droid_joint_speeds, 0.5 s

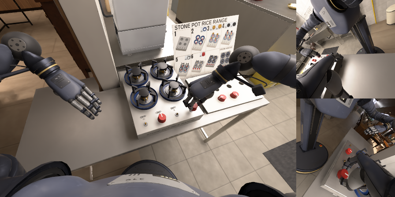R joints 96 59 -101 114 124 -65 -67, 398 -162 116, 1 1 -100, -38 92 0, 24, tips 15 26 124, 24 65 125, 6 66 125, -10 43 56, -22 42 51. L joints 62 81 -54 123 127 -90 -73, 320 280 160, 0 1 -100, 45 89 0, 96, tips 15 31 112, 21 -124 112, 4 -125 113, -12 -125 109, -29 -121 89. Torso joints 646. Base. Camera 123 7 527, 58 5 -82, 9 -100 0

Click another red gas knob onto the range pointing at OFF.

[-0.09, 0.03, -0.02, 0.02, -0.07, 0.11, -0.02, 0.91, 0.000, 0.000, 0.000, 0.000, 0.000, 0.000, 0.000, 0.000, 0.000, 0.000, 0.000, 0.000, 0.000, 0.000, 0.000, 0.00, 0.00, 0.00, 0.00, 0.00, 0.00, 0.00, 0.00, 0.000, 0.000, 0.000, 0.000, 0.000, 0.000, 0.000, 0.000, 0.000, 0.000, 0.000, 0.000, 0.000, 0.000, 0.000, 0.000, 0.000, 0.000, 0.000]
